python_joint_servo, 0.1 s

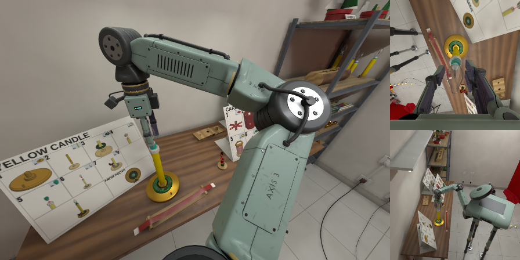R joints 42 122 -63 106 129 -105 155, 574 143 1078, -1 -4 -100, 98 19 -2, 44. Torso joints 599. Base. Camera 243 0 1344, 81 0 -59, 0 -100 0
arm.servo_j([0.741, 2.132, -1.105, 1.848, 2.259, -1.831, 2.698])
arm.gripper.move(0.044)
torso.move(0.599)
base.move(0.000, 0.000, 0.000)

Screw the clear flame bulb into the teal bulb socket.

arm.servo_j([0.701, 2.059, -1.066, 1.847, 2.216, -1.892, 2.458])
